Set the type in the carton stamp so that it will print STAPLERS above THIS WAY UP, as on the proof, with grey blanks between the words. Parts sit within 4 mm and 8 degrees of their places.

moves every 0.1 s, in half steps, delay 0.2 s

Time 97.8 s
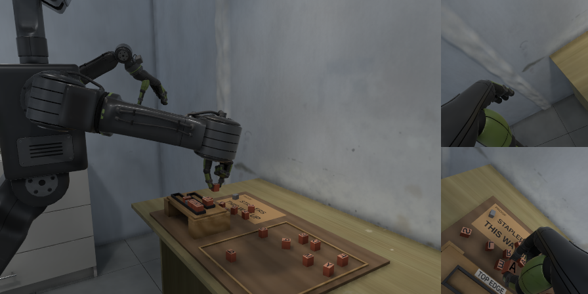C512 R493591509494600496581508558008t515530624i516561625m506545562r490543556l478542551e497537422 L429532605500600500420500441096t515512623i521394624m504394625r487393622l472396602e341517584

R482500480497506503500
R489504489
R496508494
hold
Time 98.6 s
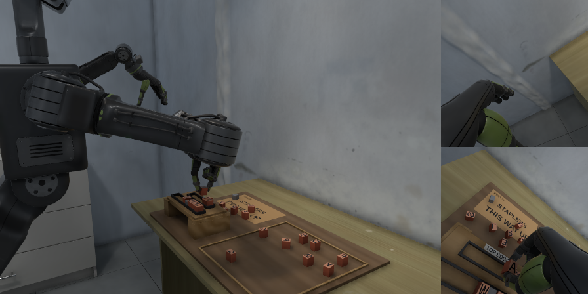C512 R485591501490599493586512550008t515530624i516561625m506545562r490543556l478542551e497539420 L429532605500600500420500441096t515512623i521394624m504394625r487393622l472396602e341517584

R498520493t502510498
R501514496
R501512498
R501506498502500501500
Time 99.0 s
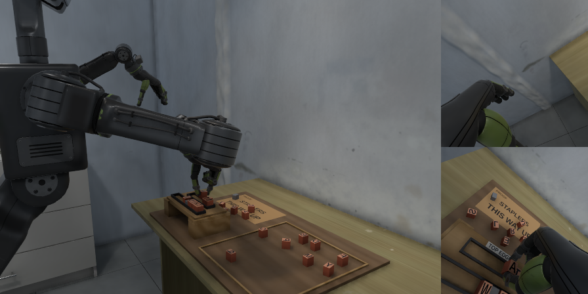C512 R485595501490599493585512550008t516530624i516561625m506545562r490543556l478542551e496540419 L429532605500600500420500441096t515512623i521394624m504394625r487393622l472396602e341516584

R503502499503500499500
R503500499503500497500
R500502496505500491500
R496504492507500486500
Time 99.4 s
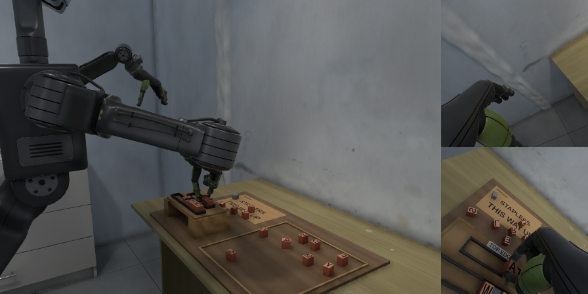C512 R486597501490599494585512551008t516529624i516561625m506545562r490543556l478542551e496541419 L429532605500600500420500441096t515512623i521394624m504394625r487393622l472396602e341516584

R495506492511500483500
R495506492511500483500
R496502492507500488500
hold
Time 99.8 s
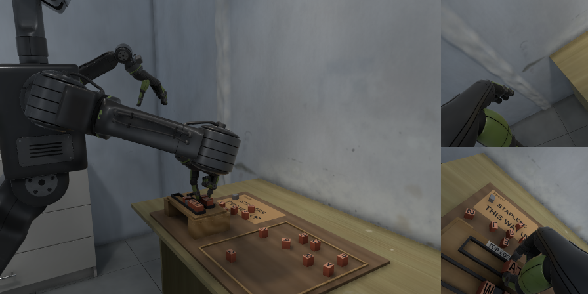C512 R485598501500600499586501551009t516529625i516561625m506545562r490543556l478542551e496543418 L429532605500600500420500440096t515512623i521394624m504394625r487393622l472396602e341517584

R499498497
hold
Rt500508498i500493499
Rt500503499i500498499
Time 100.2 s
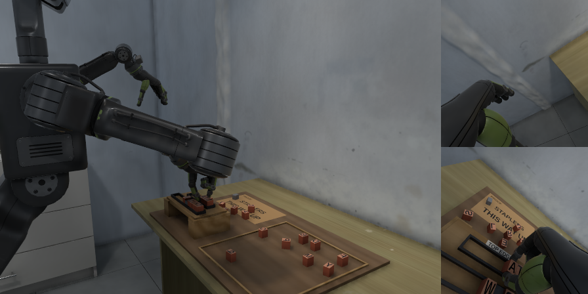C512 R485598500505600502586495551008t517529625i516561625m506545562r490543556l478542551e495544417 L429532605500600500420500441096t515512623i521394624m504394625r487393622l472396602e341517584

R499500497t500499500i500501500
Rt500496500i501503499
Rt500495500i500504500
Rt500495500i500505500m500499505r500498504l500498504
